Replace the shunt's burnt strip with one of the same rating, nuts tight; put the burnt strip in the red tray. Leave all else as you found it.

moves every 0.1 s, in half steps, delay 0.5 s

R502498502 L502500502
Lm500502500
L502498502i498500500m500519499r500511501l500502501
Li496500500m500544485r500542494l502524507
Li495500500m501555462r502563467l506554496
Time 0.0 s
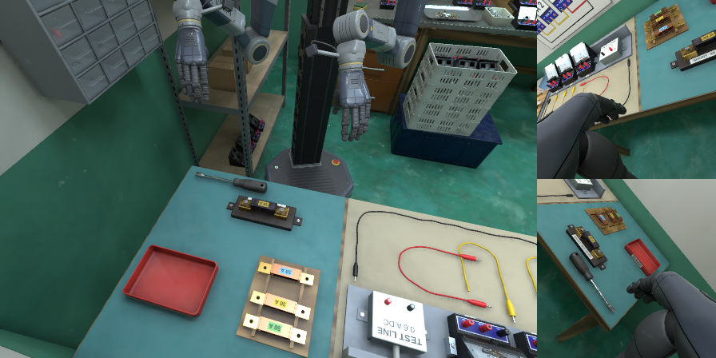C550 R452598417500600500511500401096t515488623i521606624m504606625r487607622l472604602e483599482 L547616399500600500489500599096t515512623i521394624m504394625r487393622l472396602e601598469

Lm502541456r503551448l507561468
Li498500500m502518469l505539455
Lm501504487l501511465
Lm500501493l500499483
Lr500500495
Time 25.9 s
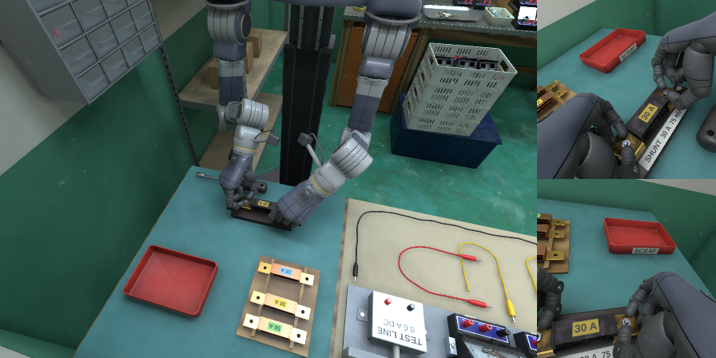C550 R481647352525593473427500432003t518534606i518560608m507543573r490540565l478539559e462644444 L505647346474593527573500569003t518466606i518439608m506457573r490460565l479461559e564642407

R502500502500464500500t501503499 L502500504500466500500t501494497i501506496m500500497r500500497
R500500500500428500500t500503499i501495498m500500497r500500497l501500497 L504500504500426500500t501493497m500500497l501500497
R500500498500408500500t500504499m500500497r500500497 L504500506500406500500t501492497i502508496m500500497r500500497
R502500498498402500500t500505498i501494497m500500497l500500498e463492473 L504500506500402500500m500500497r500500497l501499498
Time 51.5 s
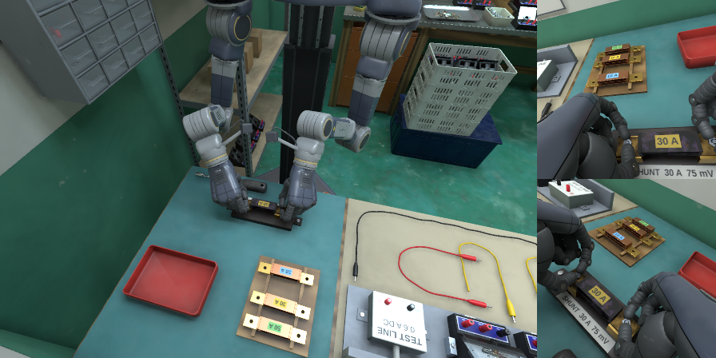C550 R481647352536593507520500402000t518535606i519556608m506544567r490540560l479540554e453642439 L505647345464593493480499598000t518464606i520444608m507456567r490459559l479460554e566645419

hold
R502500502m500501499r500501499l500501499
hold
hold
R502500504498528502500t500505497i501495497 L498498502500528500500t500496498i500505497
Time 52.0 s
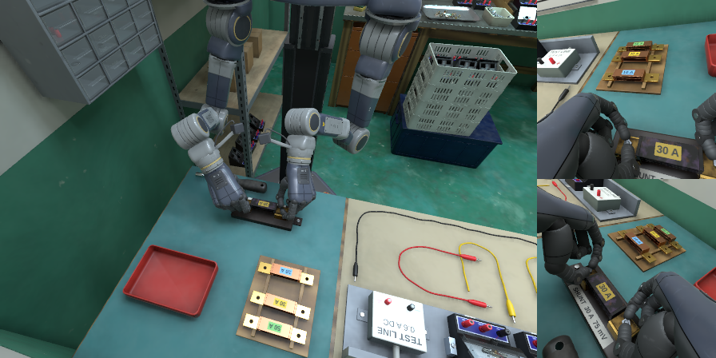C550 R481647352536593513533500406000t518535606i519556608m506544564r490541557l479541552e449640435 L505647345465593488467500594000t518464606i520444608m507456563r490458556l478459552e565645418

R502500506500560502500t500501499i500499499 L498498502500560500500t500499499i500501499
R502502506500582500500t500499500i500501500 L500500500500582502500t500501500i500499500
R502502506500596500500t501497501i500502500 L500500500500596500500t500503500i500498500
R502500508500602500500t501496501i500503500 L498500500500600500500t500505501i500497500
R500498506500602500500t500497500 L496500498500602502500t500502500
R500496504498582500500t500500499 L498496496498582502500i500498500m500500501
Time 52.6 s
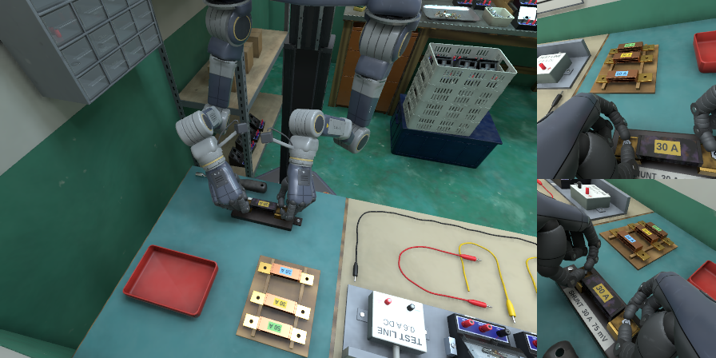C550 R481647352536593507519500402001t518535606i519556608m506545563r490542556l478542551e450641437 L505647345464593493482500598000t518464606i520444608m507455563r490458556l478459552e565645418

R500496500496544502500t500501500 L500496498498542502500t500499500i499498500m500501504r500501502l500501502
Ri499502500m500499501r500499501l500499501
hold
Li500499500r500500502
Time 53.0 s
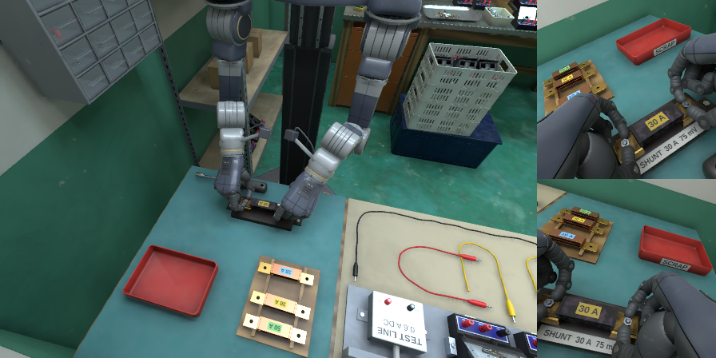C550 R482647352532593482449501414006t518532606i518559608m506545563r490542556l478542551e461645446 L505647346468593520551499586004t518468606i520441608m507455563r490458556l478459552e566644415

Rt500501500i500499500m500499504r500500503l501499503 Lm500500503r500501504l501501503
R502500502502498500500t500505500i501495500m500499511r500499509l501498508 Lt500495500i500505500m499500507r500501507l501501506
hold
R500498502500498500500i501495500 L502498504500498500500i500505500r500500504
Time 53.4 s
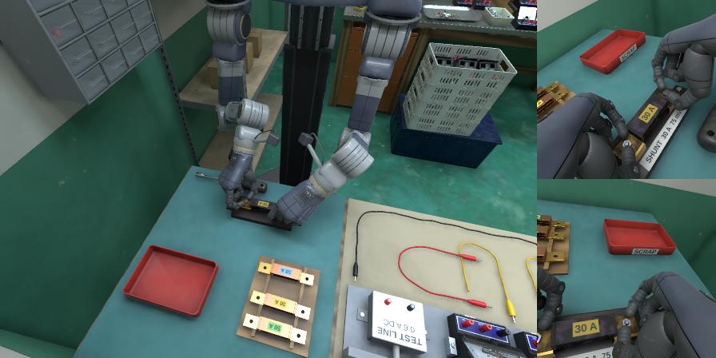C550 R481647352525593472427499432005t518533606i518560608m506545563r490542557l478541551e461644444 L505647346474593527573500568004t518467606i519439608m507456567r490459558l478459553e564642406

Rt500498500i500499500 Lt500502500i500505500l500500501
R500500502500498500500t500501498i500497498m500500499r500500499l500500499 L500500502500498498500t500501499i500503498
R500500502500496500500t501503497i501495497m500500497r500500497l501500497 L500500502500496498500t501498498i501505497m500500499r500500498l500500499
R500500500500472500500t500502499i500497498 L502500504500470500500t501494497i501507495m500500497r500500497l501500497
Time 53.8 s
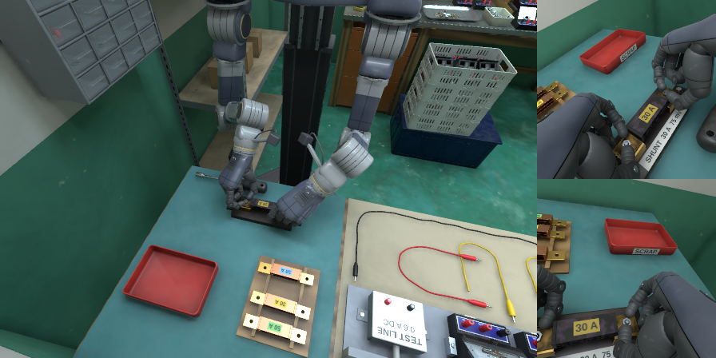C550 R481647352525593473428500431001t517535606i518559608m507543571r490540563l479539557e461644443 L505647346474593527573500569001t518465606i519441608m506457572r490460564l479461558e564642407

R500500500502432500500t500504499i501496498m500500497r500500497l501500497 L504500504500432500500t501495497i501506496
R500500500500406500500t500505498i500495498m500500497r500500497e482500503 L504500506500408500500t500496498i501505497m500500497r500500497l501499497
R500500498498400500500i501494498m500500497l500500498 L504500506500400500500t500495497i501506496m500500497r500500497
R502500498500398500500t500505498i501493497m500500497r500501497l500501498 L504500508500398500500i501507496m500500497l500500498
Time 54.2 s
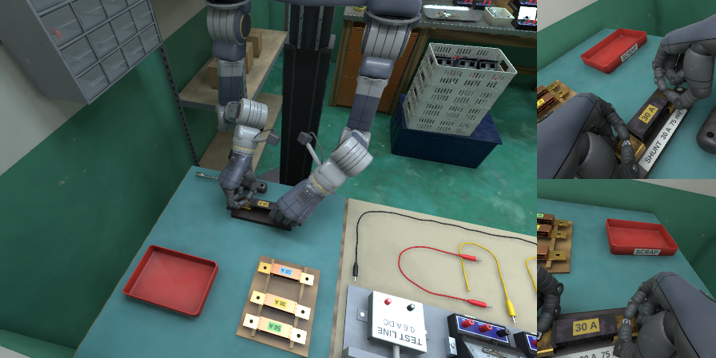C550 R481647352526593474429500430000t518535606i519557608m507543574r490540565l479539559e461644444 L505646346474593527572500570000t517465606i519444608m506457574r490460566l478461559e564642407

R504500498500398500500t500506497m500500497 L504500508500398500500t500495497m500500497r500500497l500500498
R502498498498424498500t501507497i502492496m500500497r500501498l500501498 L502498506498424500500m500500497l500500498
R502498500498466498500 L502498504498464500500m500500497r500499497l500499498
Rt501508496m500501498r500501498l500501498 Li502508496m500500497l500499498
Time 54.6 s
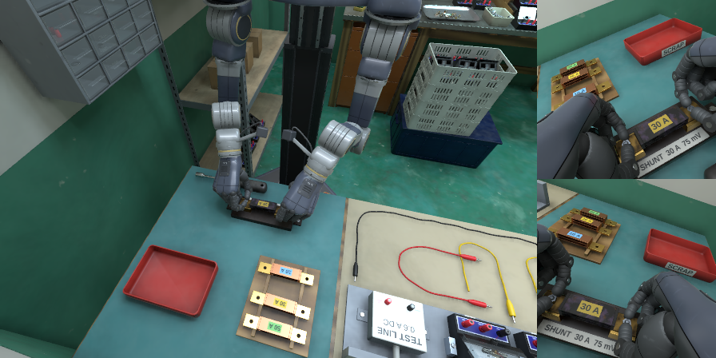C550 R481647352536593491474501403000t518536606i518557608m507543570r490540561l479539556e460645446 L505647345464593510526499596000t518464606i519443608m506456570r490460562l479460556e566645416

Lt501494497i502509495l500499498
Lm500499498r499499498
R504500504500504500500t500506497i500495497m500500499 L500498502500504500500t500496498i500506497m500499499r500499499
R504500504500512502500t500501499i500499499m500499500 L500500504500512500500t500499499i500501499m500500501r500500501l500500501
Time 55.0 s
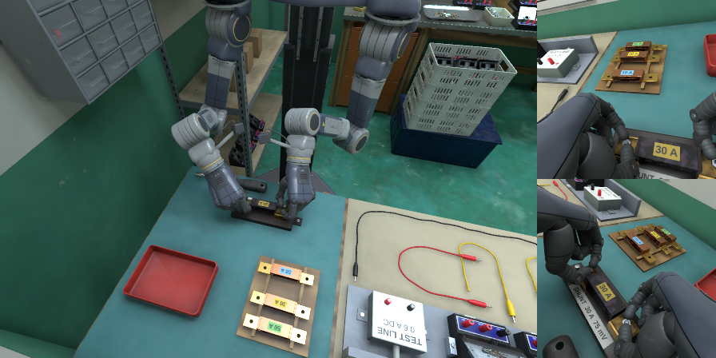C550 R481647352535593513536500407000t518535606i519556608m507543566r490541559l479540553e448640435 L505646345465593487465500594000t518464605i518443608m506456566r490460559l479460553e564645418

R502500504502528502500t500499500i500501500r500500501l500500501 L500500504500528500500t500501500i500499500
R502500506502558500500t501497501i501502500m500500501 L500500502502560500500t500503501i500497500
R502502506500584500500t501495502i500504500 L500500500500586500500t500503500
R502500506500594502500t500497500i500503500 L500500498498594500500t500501500
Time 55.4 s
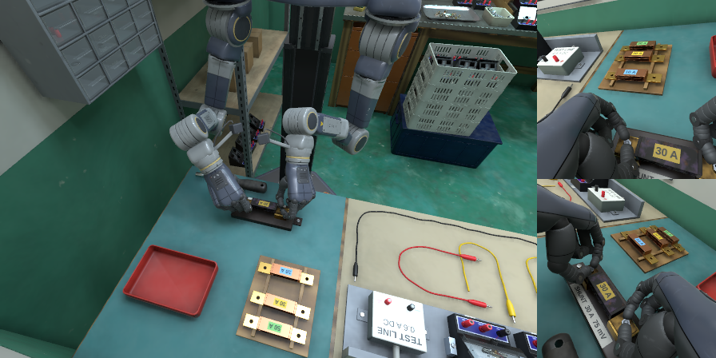C550 R481647352535593513536500407000t518535606i520556608m507544564r490542557l478541552e448640434 L505646345465593486464500593000t517464605i519444608m506456563r490459557l478459551e564645417

R500498506500596502500t500500499 L500498496500596502500i500499500
R500498504498598500500 L498498496500596502500
R500498502498584500500t500501500 L498496498498584502500
R500498500498548502500i500501500m500500501l500499500 L500496500498548502500t500501501i500499500m500501505r500501503l500500502
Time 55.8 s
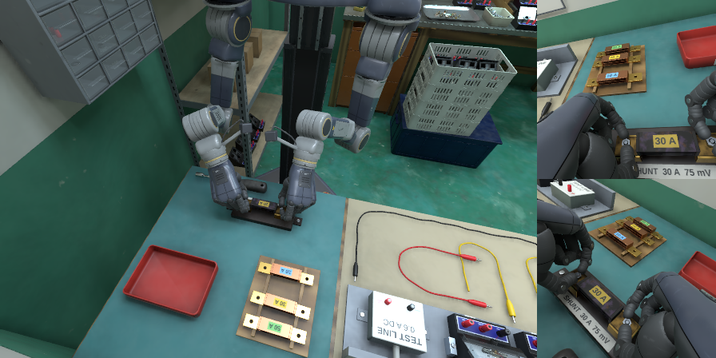C550 R482647352537593502504501400002t518534607i520557608m507544565r491542558l478541553e452642439 L505647346463593500497499600002t517466606i519441608m506456565r490459558l478459552e566645419

Ri499501500m500499505r500500502l500500502 Lm500500506r500502503l500500503
Ri499501500l500500503 L500498504500502500500m500500505l500500502
R502498504m500500504 Lr500500502l500500502
Rr500500502 Ll500501501
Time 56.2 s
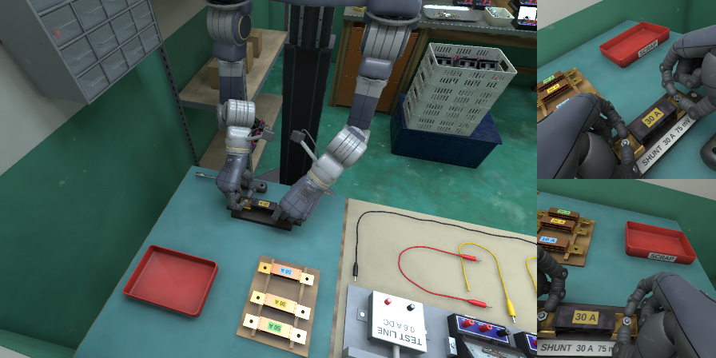C550 R481647352530593477437501422005t518533606i520560608m507544565r491542558l478541553e461645446 L505647346471593524563499578003t517466605i518440608m506456565r490459558l478459552e565644411

Rl501499501 Li499500499
Rt500505500i500495500m500500504r500499506l501498504 L500500502t500495500i500506499m500500504r500499504l501502504
L500500502500498500500i500505500
R502500502502498498500i500495500 Li500505500
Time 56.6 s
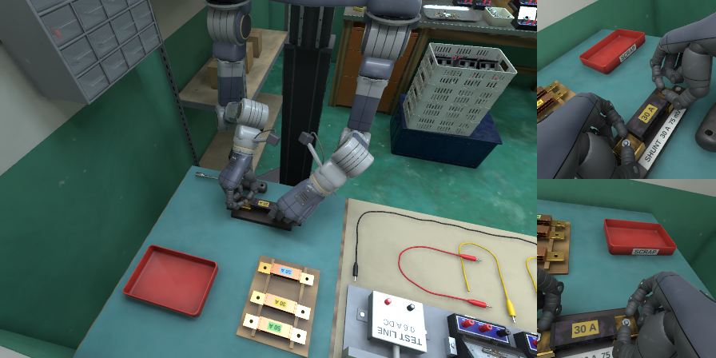C550 R481647352525593473427500432004t518533606i519561608m507543569r491542560l478541555e461645443 L505646346474593527573500568004t517467606i518439608m506457570r490461561l478459555e564643406

Rt500497500i500497500 L500500502500498500500t500503500i500505500
R500500502500498500500t500500499i500496498r499500499 Lt501501499i501502499
Rt500502497i501494496m500500497r499500497l500501498 L500500502500498498500t501497497i501504497m500500498r500500498l500500498
R502500502500476500500t500504497l501500497 L502500504500476498500t501494496i501506495m500500497r500500497
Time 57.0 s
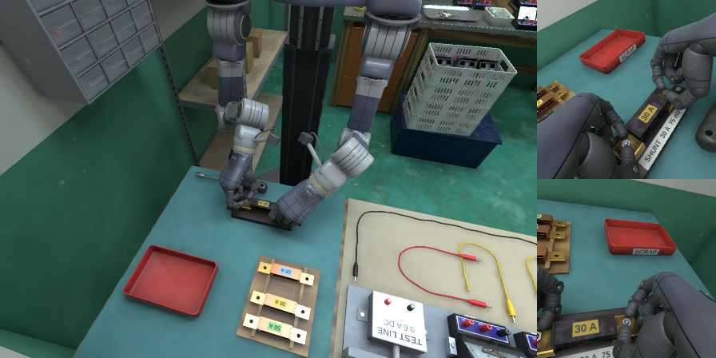C550 R481647352525593473427500431001t518535606i519559608m507543572r491541564l479539558e461645443 L505646346474593528573500569001t517465606i518441608m506457572r491460564l479461558e564643406

R500500500500436500500t501506498i502493496m500500497r500500497l501500497 L504500504500438500500m500500497l501500497
R500500500500410500500t501506498m500500497r500500497l501500498 L504500506500410500500t501493497i502508496m500500497r499500497
R502498498498402500500t500507498i501492496m500500497l501500498e466492487 L504500506500402500500m500500497r499500497l501499497
R502500498498400500500t500506497i501491495m500500497r500500497l500500498 L504500506500402500500m500500497
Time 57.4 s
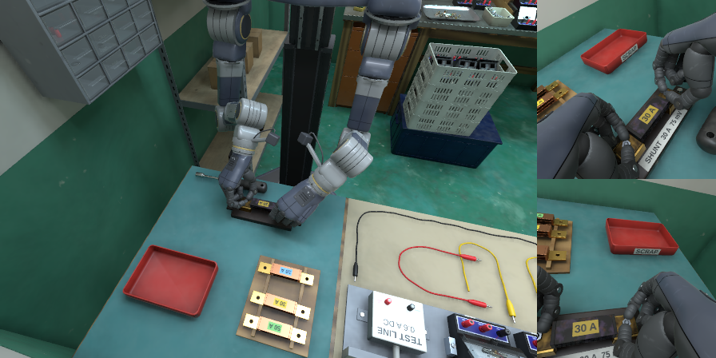C550 R481647352526593474428501430000t518535606i518557609m507543574r490541566l479539559e461645443 L505647346474593527572500570000t518465606i519444608m506457574r491459566l479461560e564643407

R502500498498402500500m500500497l500500498 L502500506500402500500m500500497r500500497l500500498
R502498498498424500500m500500497r500501497l500500498 L502498506498422500500m500500497l500500498
R502498500500464500500 L500498504498462500500m500500497r500499497l500500498
R502498502500492500500m500500497r500501497l500501498 Lm500500497l500499498
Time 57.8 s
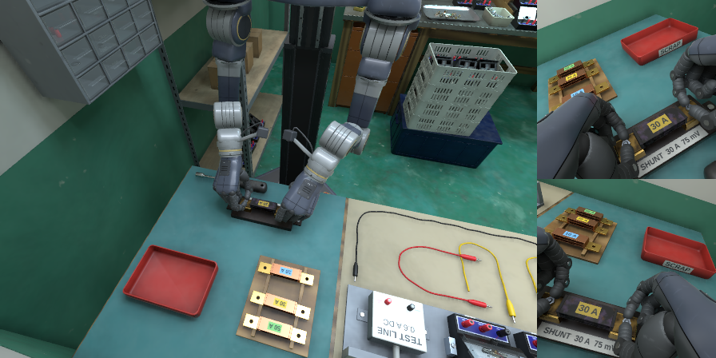C550 R481647352536593490471501404000t518536606i520557608m507544570r490540562l479539556e460645445 L505647345465593512529499596000t517464605i519443608m506457570r490460562l479461557e566645415

Rt500505498i500494497
Rm500501498r500501498
R502500504500516500500t500503499i500497498m500501500r500501500 L500500502500516500500t501497499i500504498
R500500506500544500500t501500500i501500500m500500501r500500501l500499501 L500500502500544500500t499500500i500501500m500500501
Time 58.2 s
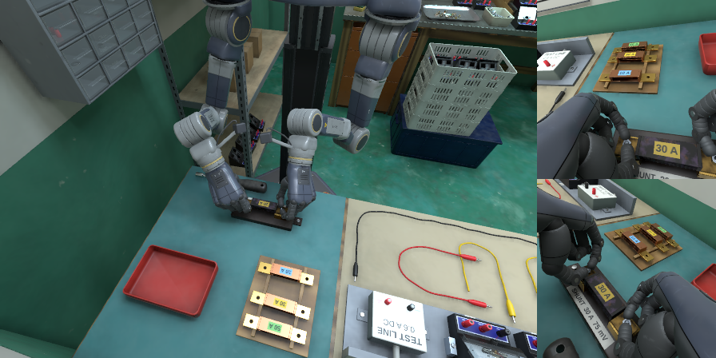C550 R482647352535593512532501405000t518535606i519556608m507544566r490541559l479539553e449640436 L505646345465593488468500595000t518464606i520444608m506457566r490460559l479460554e565645418

R500500506500570500500t501498500i501501500 L500500500500570500500t500502500i500498500
R502500506500588500500t501496501i501502499m500499501 L500500500500588500500t500503500i500497500
R502500506500598502500t500496500i500503499 L500500500500598500500t500503500i500497500
R500500506500602502500t500499500i500502500 L498500498500600500500t500501500
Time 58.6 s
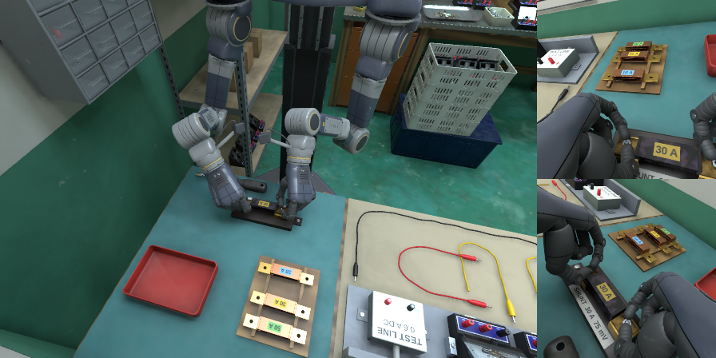C550 R482647352535593512531501405000t518535606i518556608m507544563r490542557l478540552e448640435 L505646345464593488469500595000t518464606i520444608m506457564r490459557l478459552e564645418

R500498504500598500500 L498498496500596502500
R500496502498564500500 L500496496498564502500i499498500m500500503r500500502l500501502
R500496500498524502500 L500496500498524502500
hold
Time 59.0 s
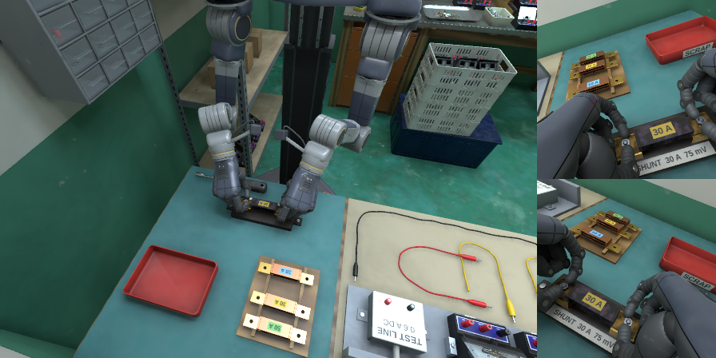C550 R482647352537593492476501403003t518533606i519559608m507544565r490541558l478539553e457644444 L505647346464593510524499597002t518466606i520441608m506457565r490459557l478459552e567645419

Lr500501502l500500501
hold
R500500500
Rt500504501i499495500m499500510r500499508l501500507 Lt500496501i499504500m500500507r500500506l501501505
